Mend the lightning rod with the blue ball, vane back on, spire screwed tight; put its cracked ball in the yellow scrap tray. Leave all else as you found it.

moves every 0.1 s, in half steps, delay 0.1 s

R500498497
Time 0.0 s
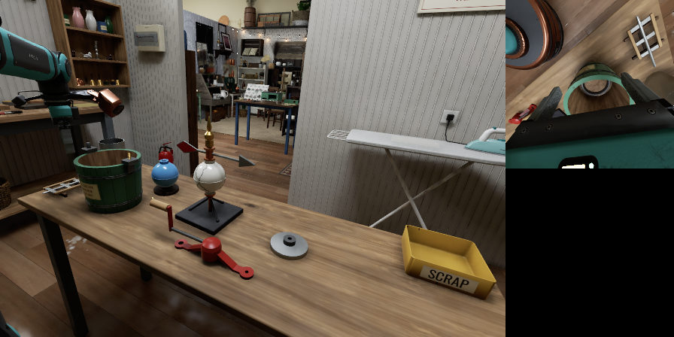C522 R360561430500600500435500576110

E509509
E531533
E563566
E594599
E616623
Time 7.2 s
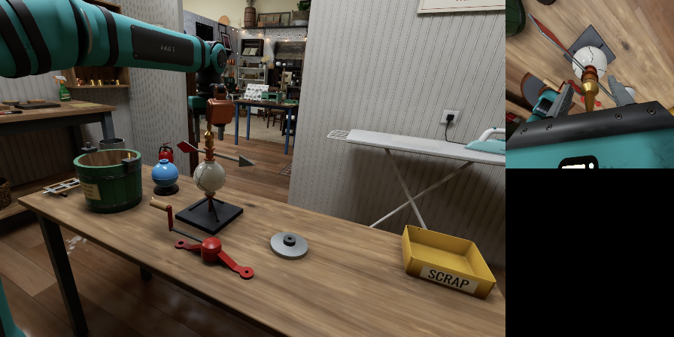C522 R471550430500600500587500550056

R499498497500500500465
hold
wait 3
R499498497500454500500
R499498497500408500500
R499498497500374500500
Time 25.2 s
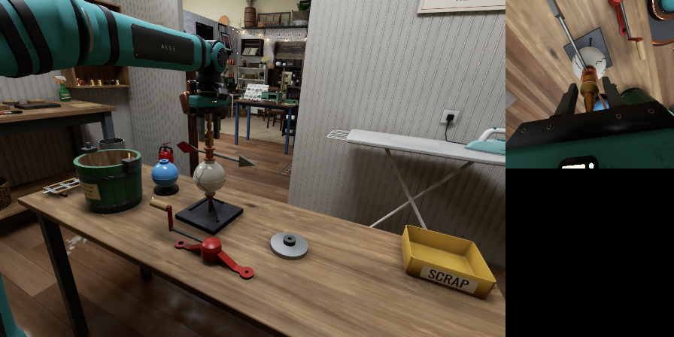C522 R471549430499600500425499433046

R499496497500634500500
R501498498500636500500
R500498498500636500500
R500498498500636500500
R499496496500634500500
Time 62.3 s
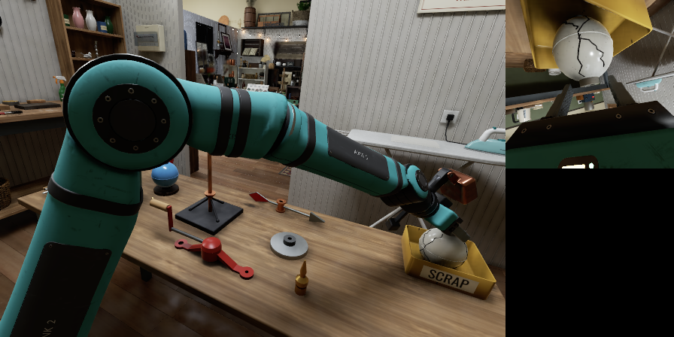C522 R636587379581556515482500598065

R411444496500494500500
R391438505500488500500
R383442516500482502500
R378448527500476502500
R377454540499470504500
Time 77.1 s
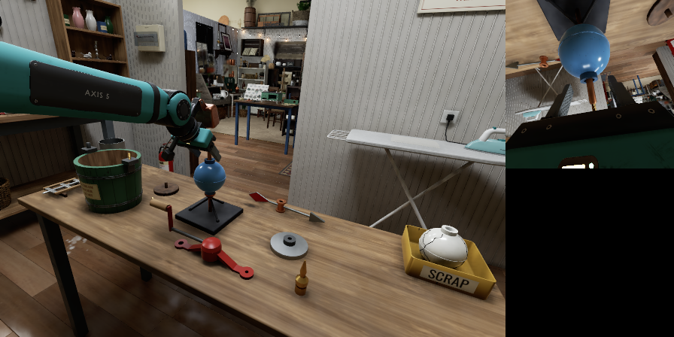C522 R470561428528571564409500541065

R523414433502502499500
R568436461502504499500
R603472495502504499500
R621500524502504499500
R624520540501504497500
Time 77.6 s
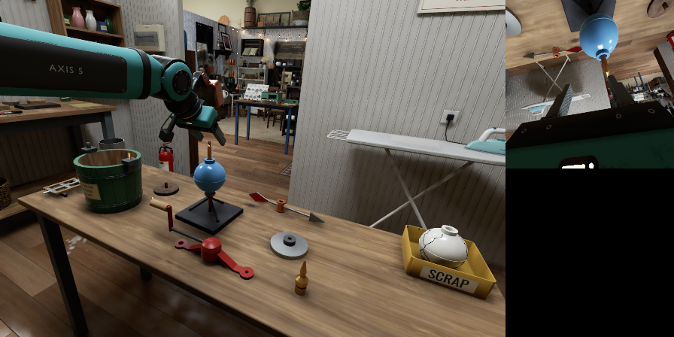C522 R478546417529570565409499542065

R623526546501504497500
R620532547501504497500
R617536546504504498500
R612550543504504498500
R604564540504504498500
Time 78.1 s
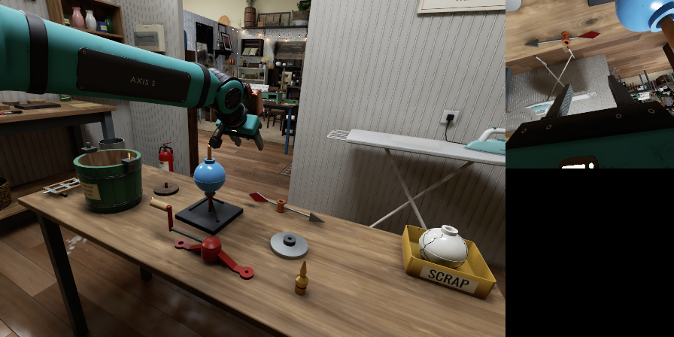C522 R506552427531570564410500544065

R591584535
R576598531501504497500
R559610524
R543620518
R531622511502502499500
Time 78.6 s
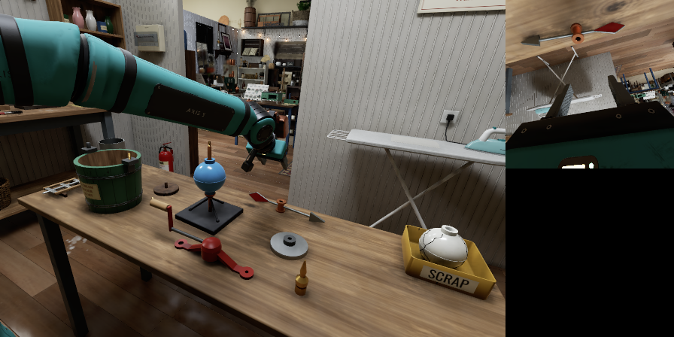C522 R525571435534569564411500546065

R519620506
R510600502
R504572498
R499542498
R499518498
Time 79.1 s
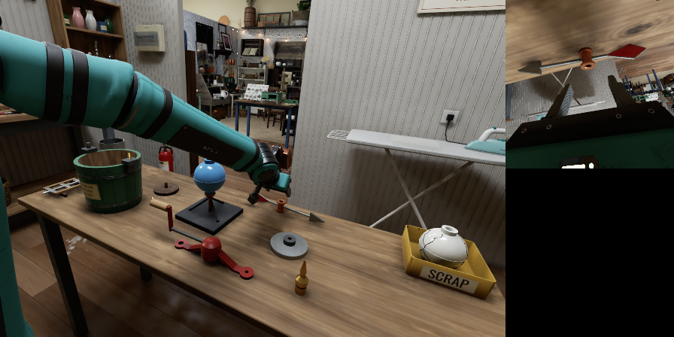C522 R530596437534568565412500547065

hold
hold
hold
R501504506
R506512515
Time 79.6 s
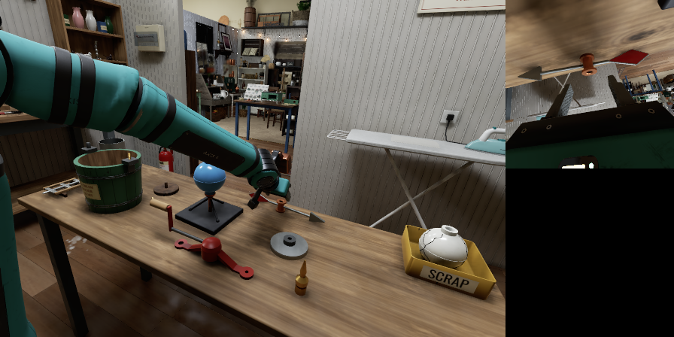C522 R530598437534568565412500547065

R515528528
R520538537
R520538537
R516530530
R512520523
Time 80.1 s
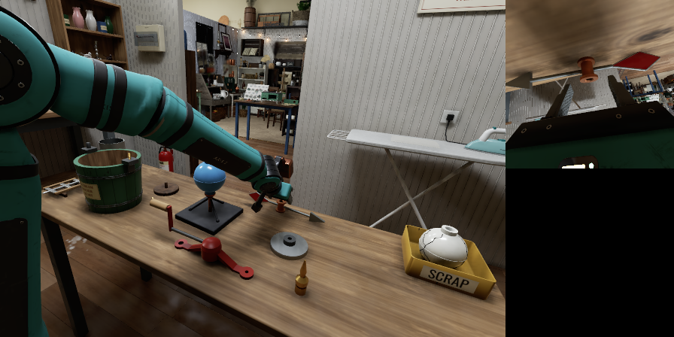C522 R534605444534568564412500547065

R508516516
R506510511
hold
hold
hold
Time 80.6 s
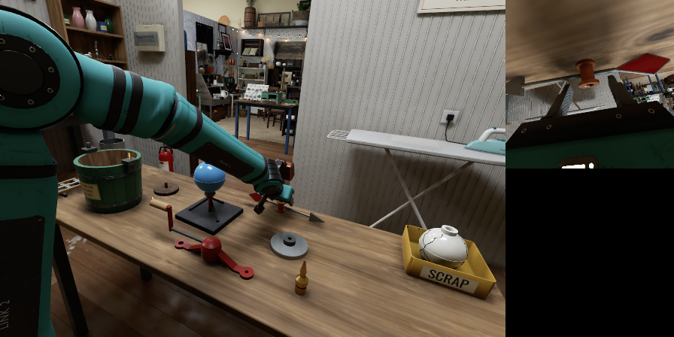C522 R535609447534568565412500547065

R499498498500500500460
R499498498500500500460
R499496498500500500460
R499496498500500500460
R499496498500500500490
R499496498500500500490
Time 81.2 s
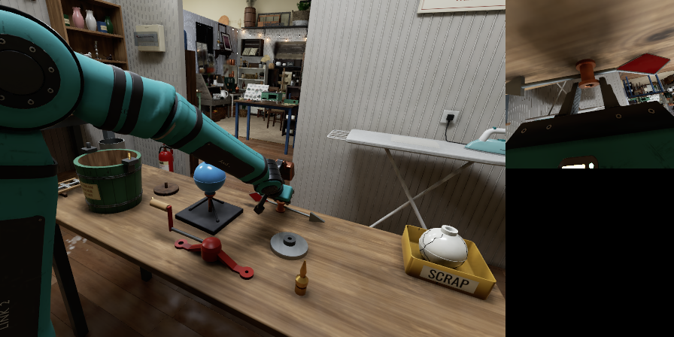C522 R535609447534568564412500547035

R499496498500500500490
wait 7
R499494498
hold
hold
hold
R499484498
R497468499
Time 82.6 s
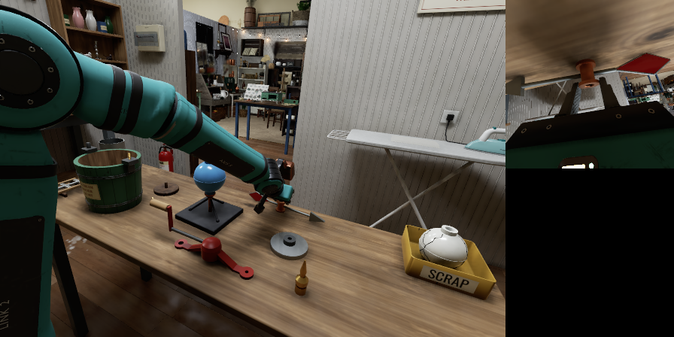C522 R535608447534569564412500547035

R494438497
R486410494
R473388492
R458382489502498499500
R443382487
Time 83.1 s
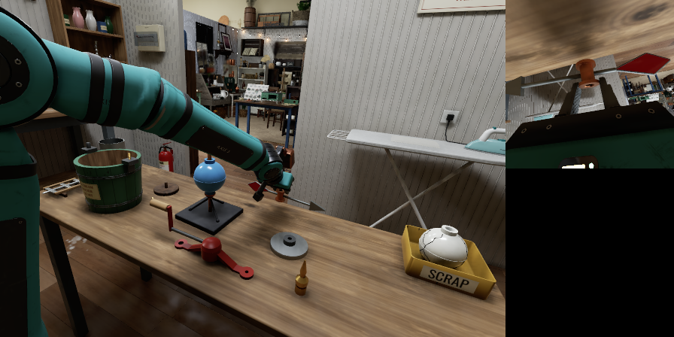C522 R533595446534569564412500547035

R433386484
R424392481500498500500
R417396480500496500500
R412402478
R408406478500496500500
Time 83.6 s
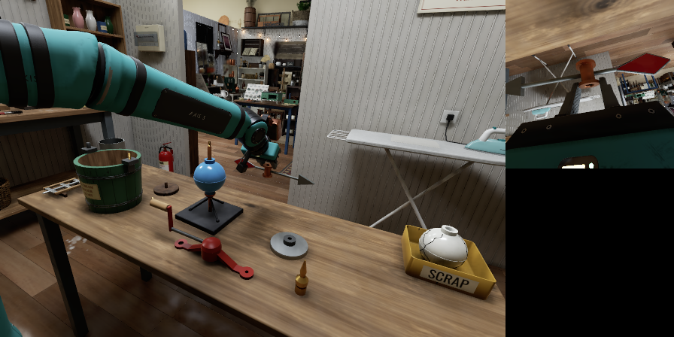C522 R519570443533568565411500546035

R406408478
R406408478500496500500
R406410477
R404410476500496500500
R402412476500496500500
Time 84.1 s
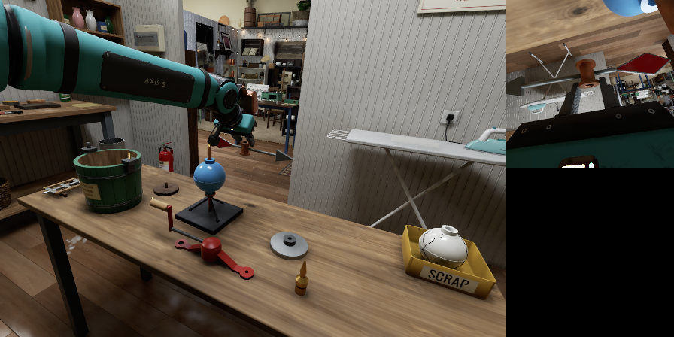C522 R498550439532568566410500544035

R399418475500496500500
R402442475500496500500
R408466477
R435496484
R464516492500498500500
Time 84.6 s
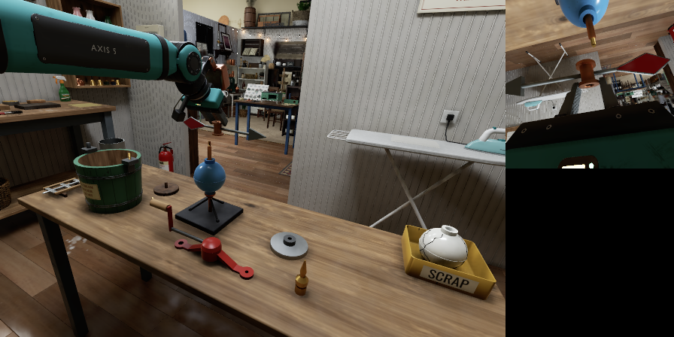C522 R476535434530568566409500542035

R488518497
hold
hold
hold
R499506498
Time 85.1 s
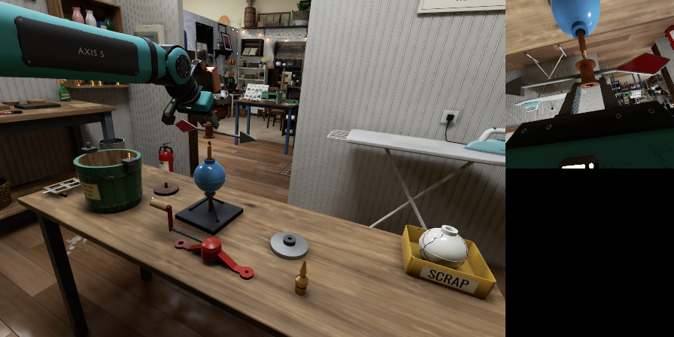C522 R472538433530568567409500541035

R499514498
R499524498
R499530498
R497532499
R497534499
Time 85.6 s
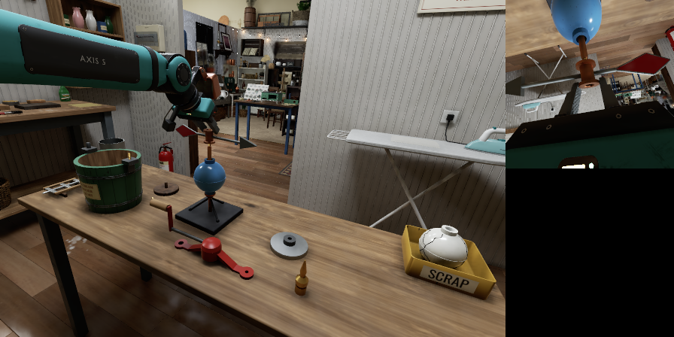C522 R472543433530568567409500541035

R498542496
R498546496
R498544496
R499536498
R499526498
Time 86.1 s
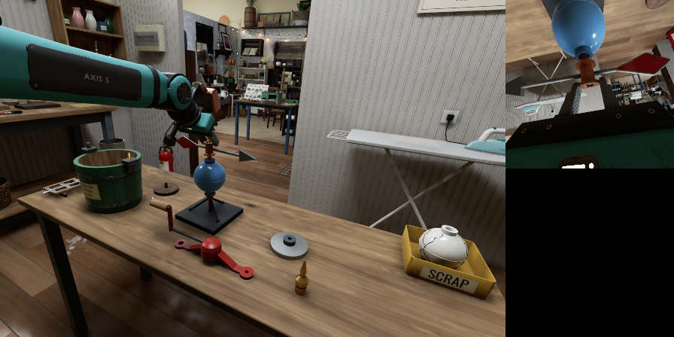C522 R472553433530568567409500541035

R499520498
R498510496
hold
hold
hold
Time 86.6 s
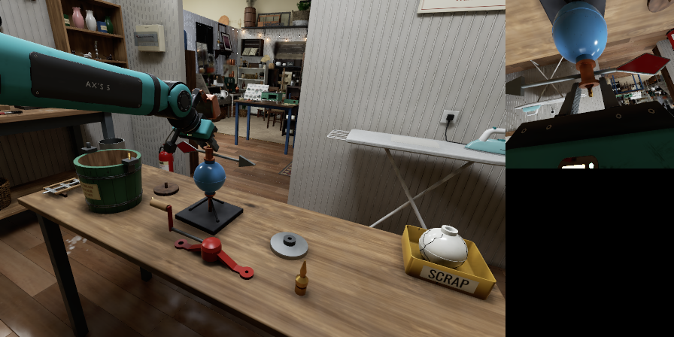C522 R472556433530568567409500541035

R499502498500500500515
hold
hold
hold
R498496496500500500515
R496490491
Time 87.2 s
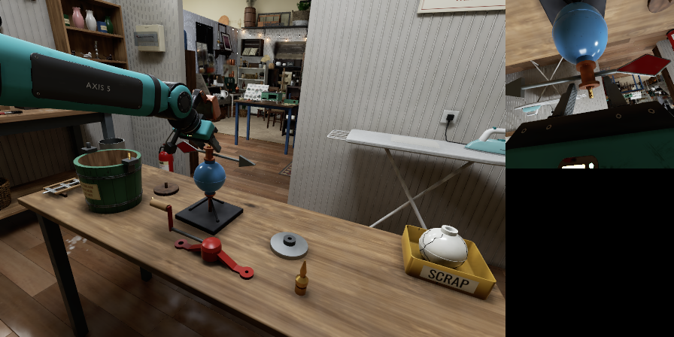C522 R472557433530568567409500541050

R491480480
R488464457498502501500
R490454434496504502500
R513468411489510505500
R541492398482516508500
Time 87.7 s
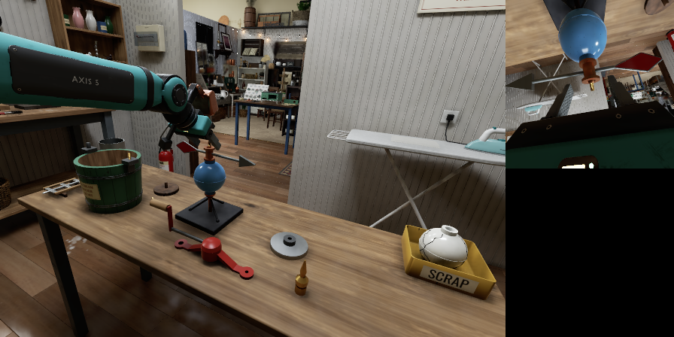C522 R470552427530569566409500542065

R566518396477522513500
R577534400476526514500
R582544405475526516500
R584548407474526515500
R588552411475526516500
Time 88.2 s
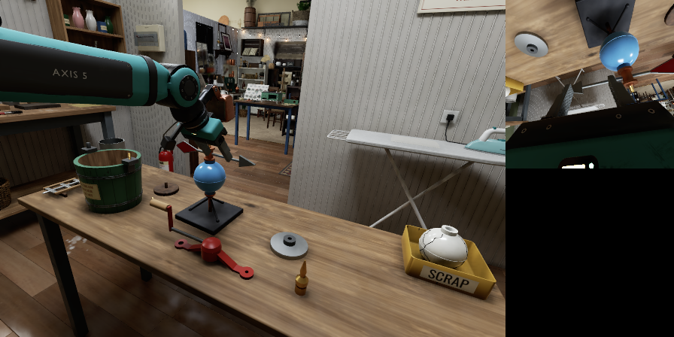C522 R483555405532581550417499555065

R588554413476526517500
R586554415476526518500
R585554415477526519500
R586556416478528520500
R587556417479528521500
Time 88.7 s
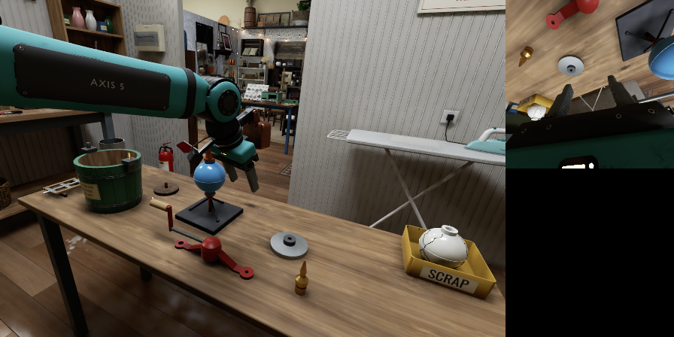C522 R502567386527592529429499570065

R586556419479526522500
R585554420480526523500
R585554419481526524500
R583554420483526523500
R580550424484524521500
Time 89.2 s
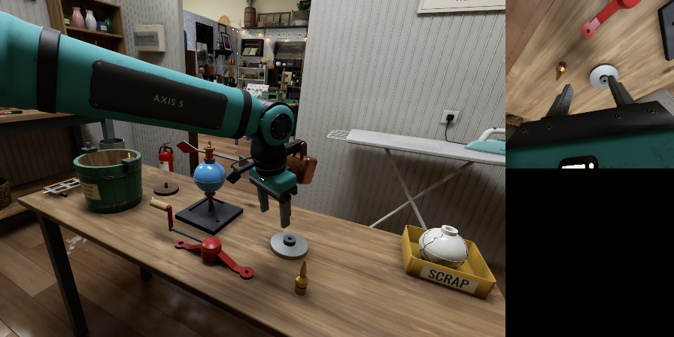C522 R521579368514598511444499583065

R571546431486520519500
R553534447488516516500
R536524465492512511500
R518512482
hold
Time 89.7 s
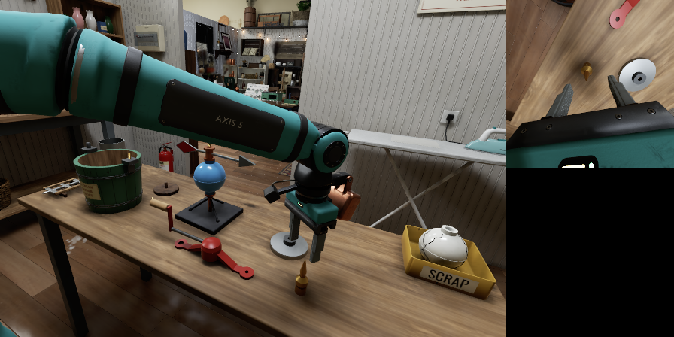C522 R536589355501600501457499590065

R499498497500500500500
hold
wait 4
R497500501
hold
hold
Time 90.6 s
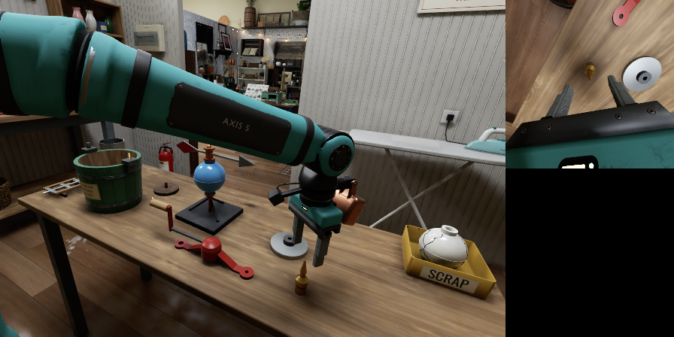C522 R536590354500600500458500591065

hold
R498508499
R500522500
R500544500
R500564500
R498576499
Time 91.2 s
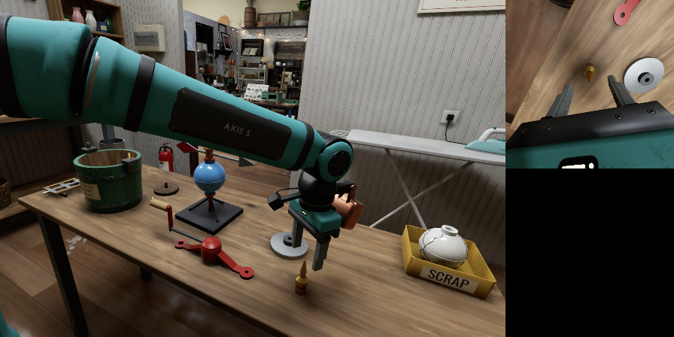C522 R537593354500600500458500591065

R498578499
R497566501
R497552501
R498538499
R498528499
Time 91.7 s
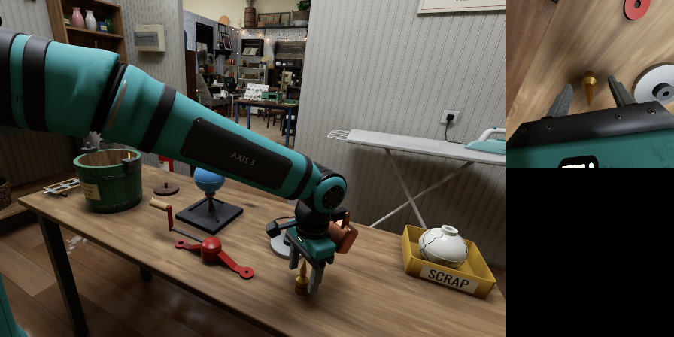C522 R537609354500600500458500591065

R498516499
hold
hold
hold
R498496499500500500460
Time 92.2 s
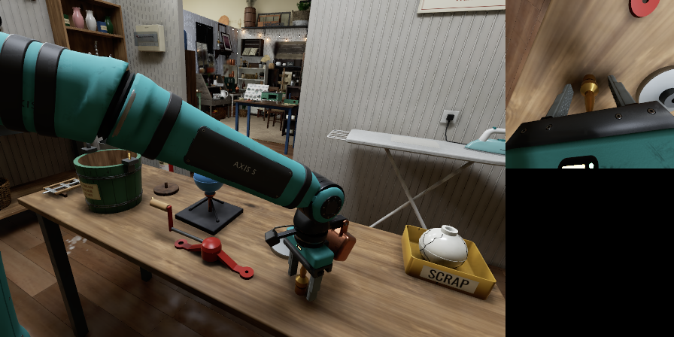C522 R537613354500600500458500591065

R498496499500500500460
R498498499500500500460
R498498499500500500460
R498498499500500500490
R498498499500500500490
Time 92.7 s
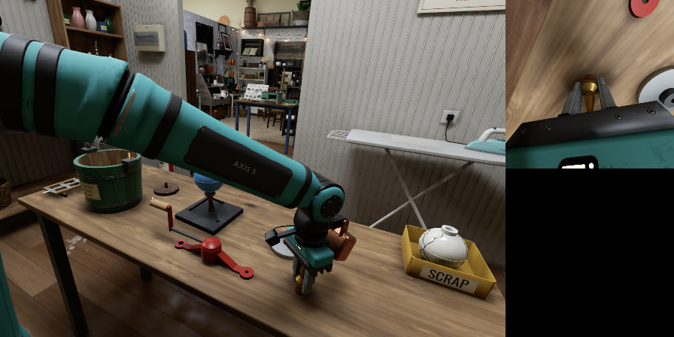C522 R537613354500600500458500591028

R498498499500500500490
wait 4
R498484499
R497466501
R497434503501496498500
R493406506500492500500
R487386514500482500500
R480374523500470500500
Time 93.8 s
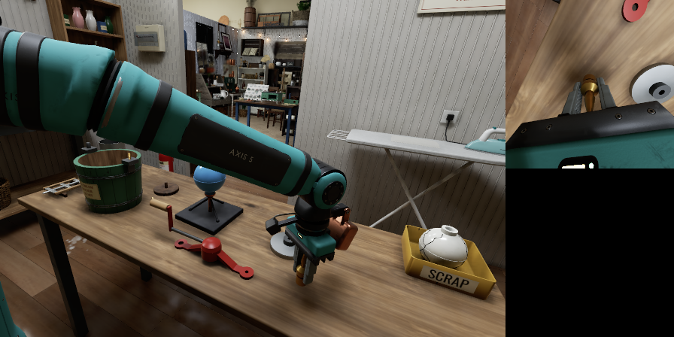C522 R536604355500600500456500590028

R468374535500456500500
R460378544500444500500
R451388554500430500500
R444398560500422500500
R441410565501416501500
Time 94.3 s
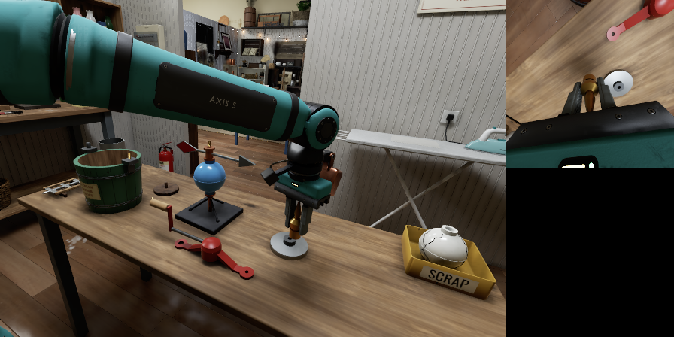C522 R530577363500600500428500569028

R440418567501412502500
R439430568501410502500
R439438569500410500500
R438446570500412500500
R440452570500412502500
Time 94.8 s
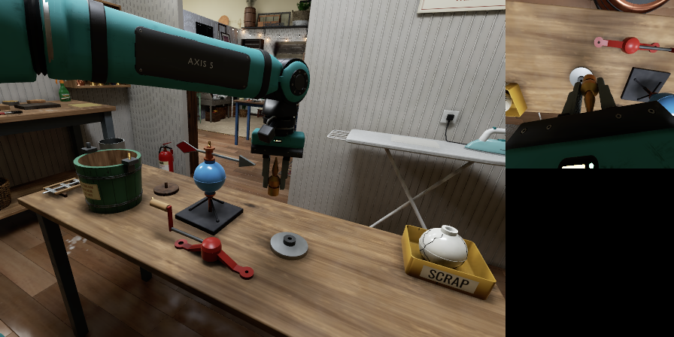C522 R517560377500600500400500509028

R439456569502410502500
R440460570502410502500
R439462570502410501500
R438464570500410500500
R438464569500410500500
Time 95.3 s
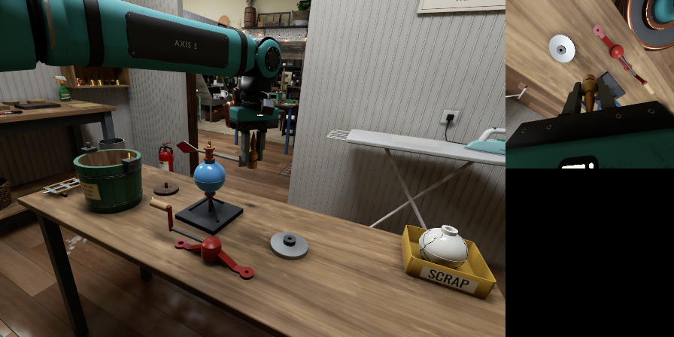C522 R503550393500600500418500443028

R439464569500410500500
R441466569501410502500
R439468570501410502500
R439470570501410502500
R438472569500410500500
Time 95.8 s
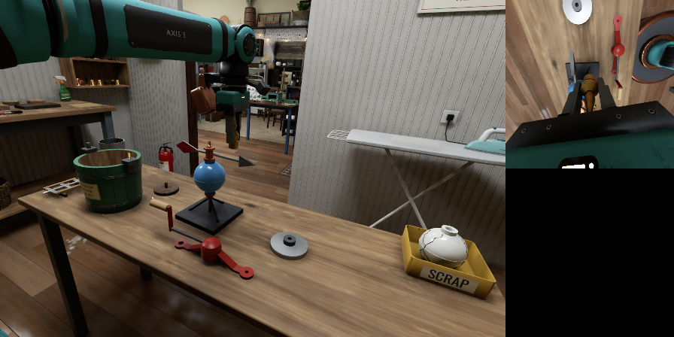C522 R490543409500600500474500404028

R438476568500412500500
R439482567500412500500
R441494566500412502500
R446508561499418502500
R460520544502440501500
